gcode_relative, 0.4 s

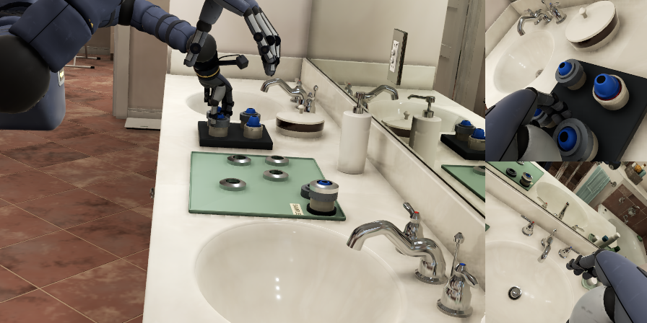R 391 -420 335, 0 0 -100, 98 -20 0, 96, tips 15 -12 123, 21 106 124, 4 106 125, -13 107 122, -28 104 102. L 513 318 68, 1 -1 -100, -54 -84 0, 58, tips 16 -10 125, 24 -83 126, 6 -83 125, -10 -40 66, -21 -39 60. Base. Camera 202 -1426 497, 21 93 -29, 98 -19 8

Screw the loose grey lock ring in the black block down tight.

T2 G91 G1 X-1.1 Y-0.1 Z-0.4 A0.3 B-0.1 C19.6 S58.5
